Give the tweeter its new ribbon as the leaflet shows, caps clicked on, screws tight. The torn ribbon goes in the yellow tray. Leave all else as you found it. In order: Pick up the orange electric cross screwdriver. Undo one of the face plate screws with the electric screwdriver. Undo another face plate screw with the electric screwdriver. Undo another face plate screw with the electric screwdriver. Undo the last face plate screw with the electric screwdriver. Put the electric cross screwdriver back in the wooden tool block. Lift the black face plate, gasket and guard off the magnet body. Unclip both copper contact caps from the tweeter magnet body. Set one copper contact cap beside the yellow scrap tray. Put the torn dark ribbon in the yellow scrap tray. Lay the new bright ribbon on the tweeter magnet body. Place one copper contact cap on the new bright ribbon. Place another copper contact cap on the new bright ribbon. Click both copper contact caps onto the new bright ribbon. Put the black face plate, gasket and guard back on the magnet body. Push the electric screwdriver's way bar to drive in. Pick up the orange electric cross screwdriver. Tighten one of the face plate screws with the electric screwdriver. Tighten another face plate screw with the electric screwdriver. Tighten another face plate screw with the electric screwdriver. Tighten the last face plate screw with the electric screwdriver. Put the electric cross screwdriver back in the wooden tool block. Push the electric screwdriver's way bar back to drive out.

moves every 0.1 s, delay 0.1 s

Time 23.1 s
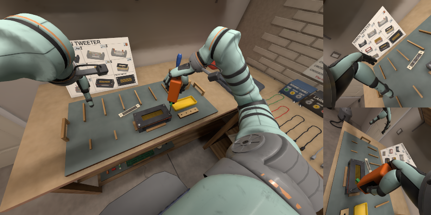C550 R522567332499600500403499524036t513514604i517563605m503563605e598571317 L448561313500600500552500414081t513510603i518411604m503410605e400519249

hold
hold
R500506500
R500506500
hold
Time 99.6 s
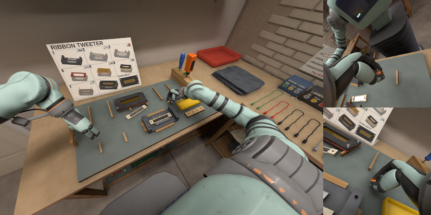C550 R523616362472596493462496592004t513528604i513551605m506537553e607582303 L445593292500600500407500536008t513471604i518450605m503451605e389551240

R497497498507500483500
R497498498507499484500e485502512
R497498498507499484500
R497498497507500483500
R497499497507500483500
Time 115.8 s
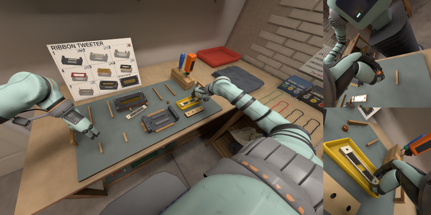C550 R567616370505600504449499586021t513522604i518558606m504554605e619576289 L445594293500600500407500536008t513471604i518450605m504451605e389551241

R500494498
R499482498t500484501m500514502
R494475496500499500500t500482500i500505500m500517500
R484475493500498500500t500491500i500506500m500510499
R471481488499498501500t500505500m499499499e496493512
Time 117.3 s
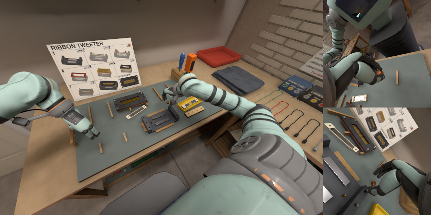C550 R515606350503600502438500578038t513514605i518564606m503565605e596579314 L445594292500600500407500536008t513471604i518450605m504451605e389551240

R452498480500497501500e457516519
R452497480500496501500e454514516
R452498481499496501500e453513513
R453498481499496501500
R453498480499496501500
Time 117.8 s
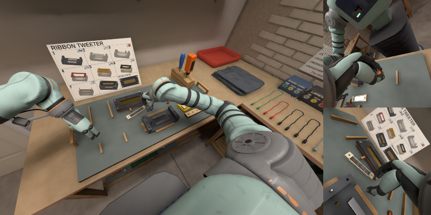C550 R488606339502600501433500574038t513514605i518564606m503565605e571586322 L445594292500600500407500536008t513471604i518450605m504451605e389551240

R456500481499497502500
R461502484500498502500
R473507488500498501500
R486512493
R496511497
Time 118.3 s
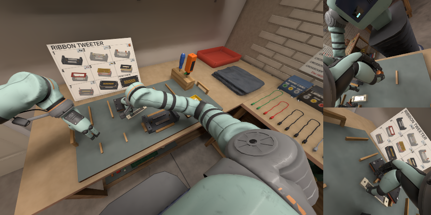C550 R468609332501600500430501571037t513514605i518564606m503564605e555589322 L445594292500600500407500536008t513471604i518450605m504451605e389551240

R500505499
hold
hold
hold
R502508499
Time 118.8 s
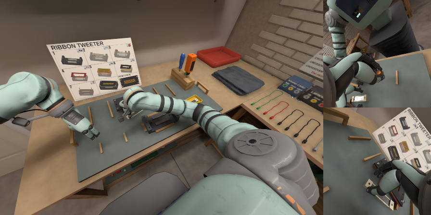C550 R467611331500600500430500571037t513514605i518564606m503564605e555590322 L445594292500600500407500536008t513471604i518450605m504451605e389551240

R502516499
R502515499
R501510499
R501504499
hold
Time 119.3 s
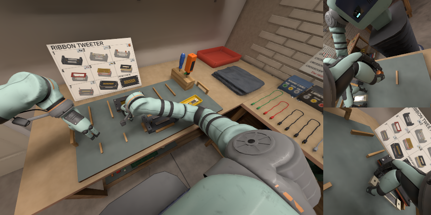C550 R468618331500600500430500571038t513514605i518564606m503564605e557593319 L445594292500600500407500536008t513471604i518450605m504451605e389551240

R500499499
Rt500503500i500496500m500497500
Rt500505500i500494500m500495500
Rm500495500
Rt500505500i500494500m500495500
Rt500505500i500494500m500495500
Rt500505500i500493500m500495500
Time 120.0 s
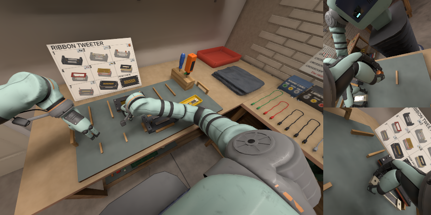C550 R468618331500600500430500571026t513520605i518558606m503558605e556593319 L445594292500600500407500536008t513471604i518450605m504451605e389551240

R501499499t500505500i500493500m500495500
Rt500501499i500497499m500499499
Rt500508498i500494498m500498499
Rt501514496i500491496m500497498
Rt501518495i499489496m500495498
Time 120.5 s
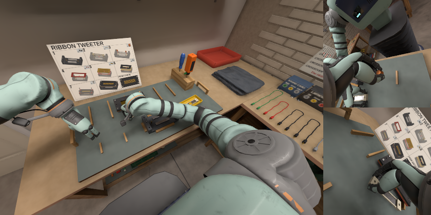C550 R468618331500600500430500571021t513521605i518554606m503555605e557593319 L445594292500600500407500536008t513471604i518450605m504451605e389551240

R500497499501500499500
R500494499503500497500i499489497
R500490499503500497500t502517495
R500486498502499498500
R500479498
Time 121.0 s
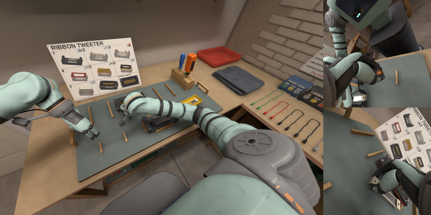C550 R468616331503600503429500571019t513523604i517554606m503555605e554592321 L445594292500600500407500536008t513471604i518450605m504451605e389551240

R502472499
R508471498500502500500
R517474495500505500500
R530484491500508500500
R542493488500510500500
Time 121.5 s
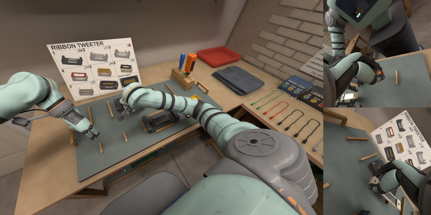C550 R473603330503600504433499574019t513523604i517554606m503555605e557587324 L445594292500600500407500536008t513471604i518450605m504451605e389551240

R548498487499512500500
R547500487499512500500
R539504489499510499500
R529508491500508499500e523503492
R517512494500505499500
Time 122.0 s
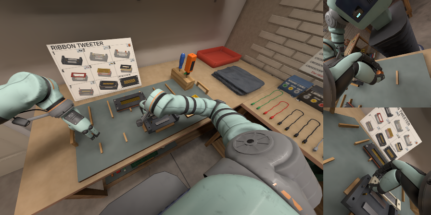C550 R495604324503600503448499586019t513523604i517554606m503555605e575586321 L445594292500600500407500536008t513471604i518450605m504451605e389551240

R507514497
R502509499
hold
hold
hold
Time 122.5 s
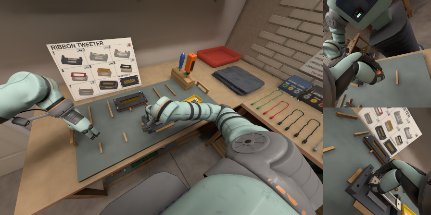C550 R499608323504600502451500587019t513523604i517554606m503555605e578588319 L445593292500600500407500536008t513471604i518450605m504451605e389551240

R500501498499501501500
R500503498499502502500
R500503499
hold
R501501499
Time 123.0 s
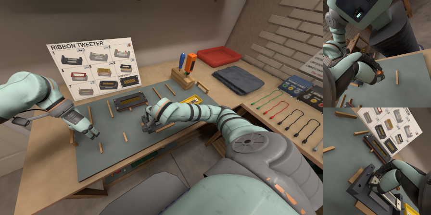C550 R499610323502600501452500588019t513523604i517554606m503555605e578589318 L445593292500600500407500536008t513471604i518450605m504451605e389551240

R501502499
R500502499
R500502499
hold
hold
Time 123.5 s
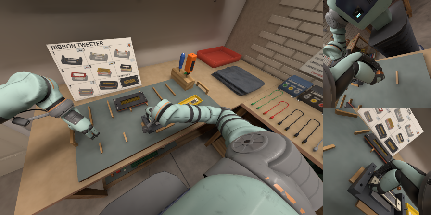C550 R499612323502600501452500588019t513523604i517554606m503555605e579590317 L445593292500600500407500536008t513471604i518450605m504451605e389551240

hold
R500502499
R501505499
R501505499
R500505499
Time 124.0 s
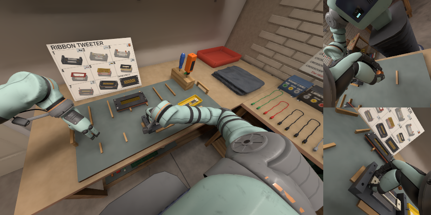C550 R499614323502600501452500588019t513523604i517554606m503555605e580591316 L445593292500600500407500536008t513471604i518450605m504451605e389551240

R500504499
R501503499t502512497i500491497m500496499
Rt501504499i500497499m500499500
Rt500499500i500501500m500501500
Ri500502500m500501500
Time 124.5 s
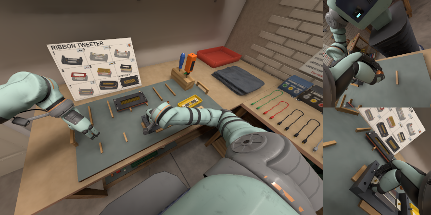C550 R499615323502600502452499588021t513521604i518554605m503556605e580592315 L445594292500600500407500536008t513471604i518450605m504451605e389551241

R500501499500500500500t500499500i500502500m500502500
Rt500498500i500503500m500503500
Rt500498500i500503501m500503500
Rt500497500i500504501m500503500
Rt500496500i500505501m500504500
Rt500495500i500509500m500504500
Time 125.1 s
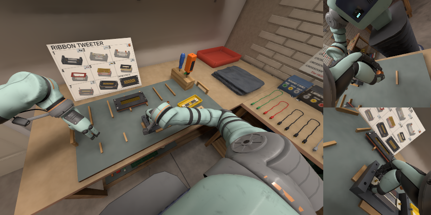C550 R499615323502600502452499588027t513519604i518556605m503560605e580592315 L445594292500600500407500536008t513471604i518450605m504451605e389551241

Rt500495500i500510500m500502500
Ri500510500
R501498499
R501488499
R502477502500499500500t500504500i500497500m500497500 L502499500
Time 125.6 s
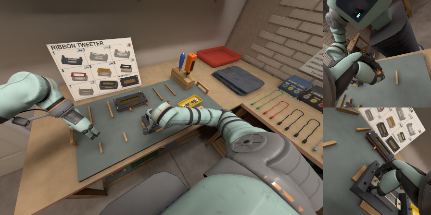C550 R499615323502600501452500588037t512514604i518566605m503562605e580592315 L445594292500600500407500536008t513471604i518450605m504451605e389551240

R507476510500498500500t500505500 L512501504500503500500
R513481520500497500500t500505500i500495500 L523504510500506500500
R520489531499496501500i500495500 L534506517500508500500
R525495539499495501500t500503500i500498500m500499500e533488488 L542508521500510500500t499492498i500503500m500505498
R527498541500494501500t501509498i500495499m500496499 L545509521501511500500t499491497i500504499
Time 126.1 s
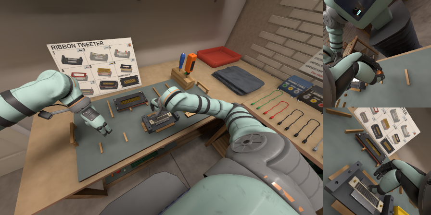C550 R506606334501600500448500585028t513519604i518560605m503559605e588583318 L456596298500600499411500545008t513471604i518450605m504451605e396553249

R526499541500494501500t500501500i500499500m500499500 L544508521501511500500t499490497i499505499
R525499541501494500500t500505499i500495499m500498499 L543509520501511500500
R524499539501495500500t499496501i500501500m500502500 L541508519501511500500m500506497
R520503531500496501500m500502501 L533507515501508500500
R515508522500497500500t500496501i500502501 L524504511502506500500
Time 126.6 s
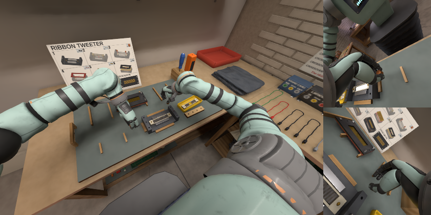C550 R520607358500600499438500579023t513522604i518558605m503558605e601577311 L480602311500600499423501563007t513471604i518450605m503451605e423556269

R508512512501498500500e499511495 L512501505
R502513504
R499508499 Lt500492498i500504499m501505498
Lt499494498i500503499m501504498
hold
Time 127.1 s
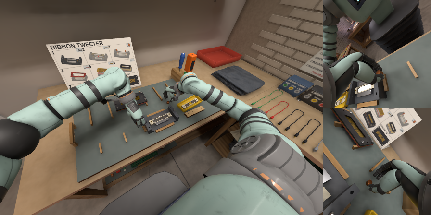C550 R522612362500600500437500577026t513520605i518558605m503559606e601580309 L484603312500600500424500565008t513471604i518450605m503451605e427556270

hold
Lt500493498
hold
Re492515496
Re485529492
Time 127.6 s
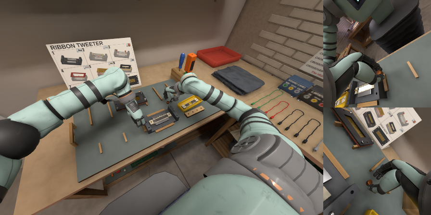C550 R522612362500600500437500577026t513520605i517558605m503559606e601581309 L484603312500600500424500565008t513471604i518450605m503451605e427556270

Re480533490
Re477532490
Re481524492
hold
hold
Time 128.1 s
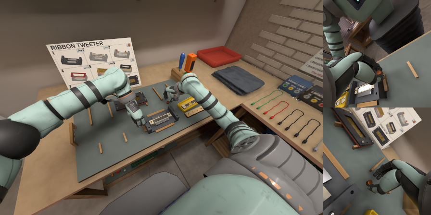C550 R522612362499600500437500577026t513520605i517558605m503559606e592596303 L484603312500600500424500565008t513471604i518450605m503451605e427556270

R500499499
R500505499 Lt500494498i500502499
R499511499 Lm500504499
R499511499 Lt500495499m500503499
R499508498
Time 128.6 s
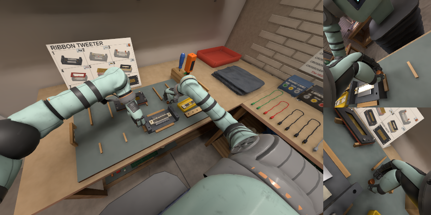C550 R522617362500600500437500577026t513520605i517558605m503559606e591598302 L484603313500600500424500565008t513471604i518450605m503451605e427556270

Lt500496499
R500500499 Li500501500
hold
Rt500506500i500494500m500494500
hold
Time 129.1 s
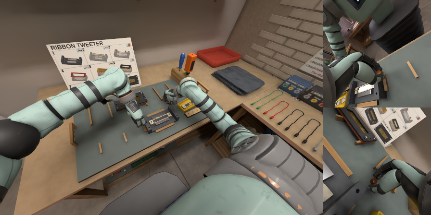C550 R522618362500600500437500577023t513521605i517557606m503558606e591599301 L484603313500600500424500565009t513471604i518450605m503451605e427556270

Ri500494500m500494500
Rt500505500i500494500m500494500
Rt500504500i500494500m500494500
Ri500493500m500494500
Rt500503499i500497499m500498499
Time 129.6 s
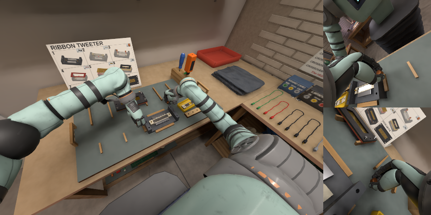C550 R522618362500600500437500577010t513526605i518549606m503549606e591599301 L484603313500600501424500565009t513471604i518450605m503451605e427556270

Rt500508497i500496497
R500491498t501510497i500496498m501499498
R500479498i500495498m501497498e499493509
R500469497e500488513
R499465495i499494498m500496499e502484515
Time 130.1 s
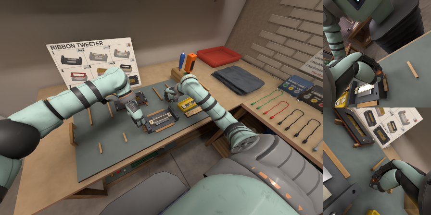C550 R522610361500600500437500577009t513528604i518549605m504550605e592596304 L484603312500600500424500565009t513471604i518450605m503451605e427556270

R500470485e506485509 L505498502
R500481469e511492498 L514498508
R501491458e514497491 L523498514500500500500
R501497452e514500487 L529499517i499503499
R501501457e511502487 L527501516t500495498e548491508
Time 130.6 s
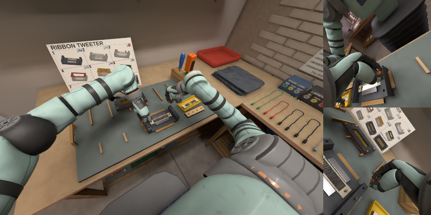C550 R522602345500600501437499578009t513528604i518549605m503549606e599592302 L493603319500600499424500565008t513471604i518450605m503451605e441555274

R500506469 L518505510t500494498m501504498e537493505
R499511481 L509509505i500503499
R498514490 L503512502
R499511495 L501510500t499496499i500502500m500503499
R500504498
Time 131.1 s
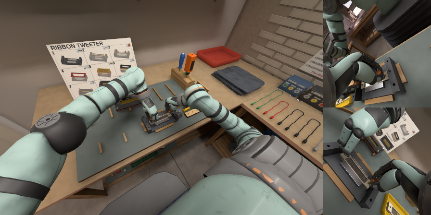C550 R522608336500600500437500577009t513528604i518549605m503549606e600596296 L498608322500600500424500566008t513471604i518450605m504451605e454555275

hold
Lt500496499
hold
R499500499 L499500498
R499502499 L499502498
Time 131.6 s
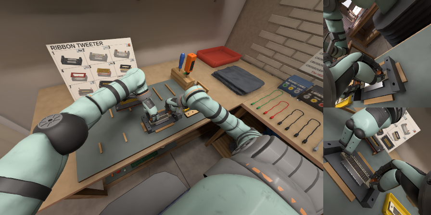C550 R522609336500600500437500577009t513528604i518549605m503549606e600596295 L498609323500600500424500565009t513472604i518450606m503451605e453555275

R500503499 L499504498
R500504498 L500504498
R500504498 L500503498
R500503499 L499502498
R500502499t501504499i500497499m500498499 L499502498t500498499i500501499m500501499
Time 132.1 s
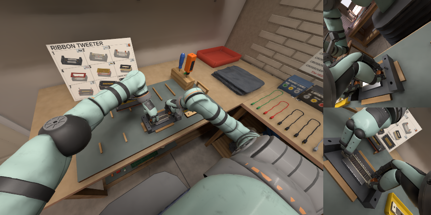C550 R522612336500600500437500577009t513528604i518549605m503549606e600598294 L498612323500600500424500565009t513472604i518450606m503451605e455557274

Rt500499500i500499500m500499500 Lt499500500i500501500m500499500
Ri500501500m500501500 Lt500501500i500499500
Rt500499500i500502500m500502500 Lt500502500i500498500m500499500
Rt500498500i500502500m500503500 Lt500503500i500498500m500498500
Rt500497500i500503500m500503500 Lt500503500i500497500m500497500
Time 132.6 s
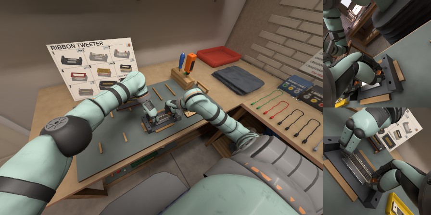C550 R522612336500600500437500577013t513526605i518551606m503551606e600598293 L498612323500600500424500565013t513474604i518448606m503449605e455557274

Rt500496500i500505500m500506500 Lt500503500i500496500m500496500
Rt500498500 Li500496500m500496500
Rm500503500
Li499499500
R499494498 L500494497t500501501
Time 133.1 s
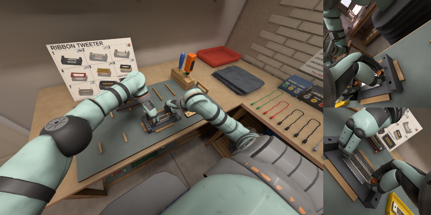C550 R522612336500600500437500577021t513523605i518556606m503557606e600598293 L498612323500600500424500565020t513476604i518443606m503444605e455557274

R500486498 L500486497
R497484502 L503484495
R492489509e490497515 L509489490
R491496510e488501511 L510496489
R495501505e494503503 L505501494
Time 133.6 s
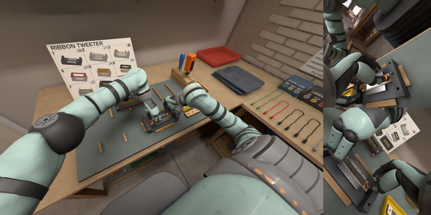C550 R520607339500600500437500577021t513523605i518556606m503557606e598595299 L502607320500600501424499565021t513477605i517443606m503444606e451555275

R499503500e498504497 L501504497
R500504498e499504495 L500504498
R500503498e499504496 L500503498
R500504499m500499499 L500504498
R500504500 L500504499t499499500
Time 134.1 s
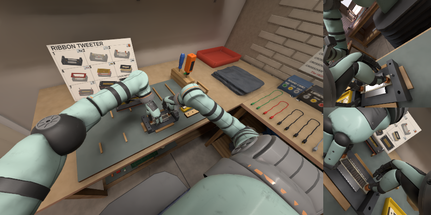C550 R520609340500600500437500577020t513523604i518556606m503556606e597597299 L502609320500600501424499565022t513478605i517443606m503444606e452556275

Rt500499500 Lt499499499
R500500500 L499501499
R500495500 L499495499
R502493496t500498500 L496493502
R507495488t500499500 L490495506
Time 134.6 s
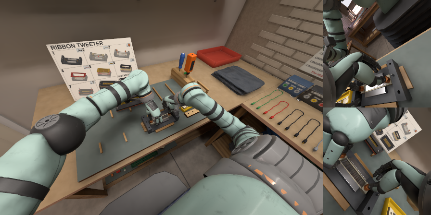C550 R520608339500600500437500577021t513523604i518556606m503556605e597596298 L502608320500600500424499565022t512478604i517443606m503444606e452556274

R508500486 L489501505
R504506491 L494506501
R501508497500500499500 L498508498
R499507499 L499507498
R499504500 L499504499
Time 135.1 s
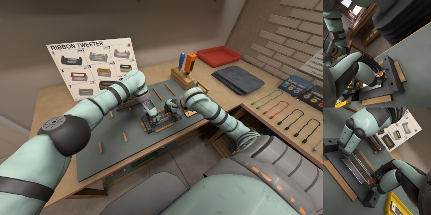C550 R522611336500600500437500577021t513522604i518556606m503556605e600597294 L498611323500600500424500565021t512478604i517443606m503444606e454557275

R500501499
hold
hold
Rt500504500i500493499m500496500 Lt500496501i500507500m500506500
hold
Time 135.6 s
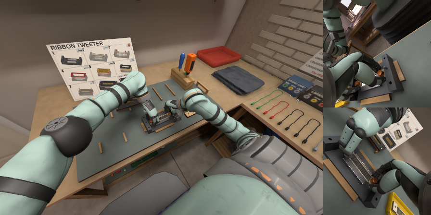C550 R522612336500600500437500577021t513522604i518556606m503556605e600598293 L498612323500600500424500565021t512478604i517443606m503444606e455557274

Rt500504500i500494500m500495500 Lt500496500i500508499m500506499
Rt500503500i500501500m500495500 Lt500494499i500503499m500506499
Rt500503500m500495500 Lt500494500m500505500
Rt500504500m500499500 Lt500499500i500503499m501500500
Rt500501500i500498500 Lt501496498i500506498m501500499
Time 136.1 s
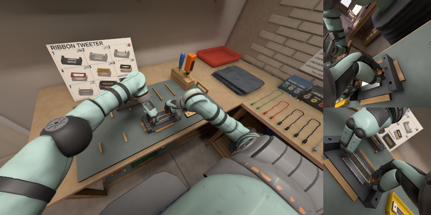C550 R522612336500600500437500577011t513527604i518552605m503550606e600598293 L498612323500600500424500565010t512473605i518448606m503452606e455557274

Rt500504499i499495499m500498499 Lt501493497i500508498m500501498
R499498499t500502499i499496499 Li500507498
R499496499t500504499i500496499m500496499e498502499 L499497498t501494498
R500495498e498502499 L499495498
R500495498m501498499e500500501 L499495497
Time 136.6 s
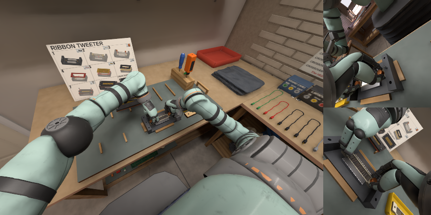C550 R522612336500600500437500577010t513527604i518551605m503549605e600598293 L498612323500600500424500565009t513472604i518449606m503451605e456557274

Rt500506498i499496499 L499495497
Ri499495499m500497499
Rt500507498m500497499
hold
Ri500495498
Rt500503499i500497499m500498499 Lt500497499i499504499m500501500
Rt500499500i499500500m499500500 Lt500501500i500499500m500500501
Ri500501500m500501500 Lm500499500
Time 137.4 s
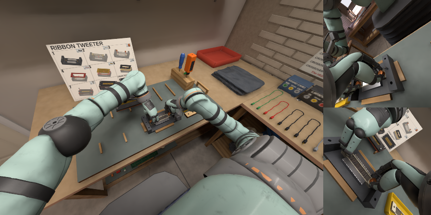C550 R522611336500600500437500577011t513527604i518551606m503549606e600598294 L498611323500600500424500565011t512473604i518448606m503451605e455557274

Rt500498500i500502500m500502500 Lt500502500i500498500m500498500
Rt500498500i500502500m500503500 Lt500502500i500498500m500497499
Rt500498500i500502500
Rt500499500i500502500m500502500 Lt501500500i500498500m500498500
Rm501503500 Li500499499
Rt500498500i500503499m501504499 Lt500503500i500498499m500496500
Lm500496501
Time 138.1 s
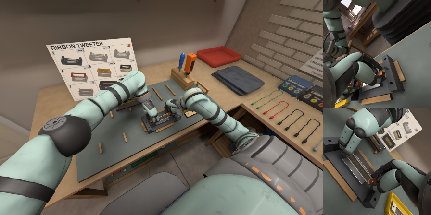C550 R522611336500600500437500577017t513525604i518555606m503554606e600598294 L498611323500600500424500565015t513474604i518445605m503447605e455557274

Ri500501500m500502500 Li499499500
hold
R499492499t500494500i500505500m500506500 L498492498t500506500i500494500m501494500
R499481500t500491500i500508500m500508500 L497480497t500509500i500492500m501492499
R494477510497499498500 L487476495503502503500i500493500m500493499
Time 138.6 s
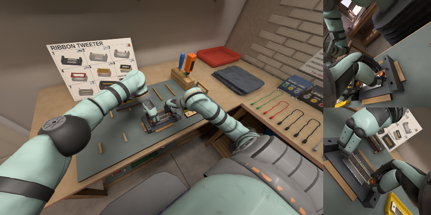C550 R522609336500600500437500577026t513520604i518559605m504559605e600595297 L498609323500600500424500565026t512480604i518441605m503441605e452555275

R486482525493499495500 L472482493508505508500m500496500
R480488537491499492500e470478546 L462489493510506510500
R477491542490498491500e462480543 L458493494511507511500
R475493541490498491500e457480538 L459496500512507512500
R472494537490499491500e452482532 L462497509512507512500
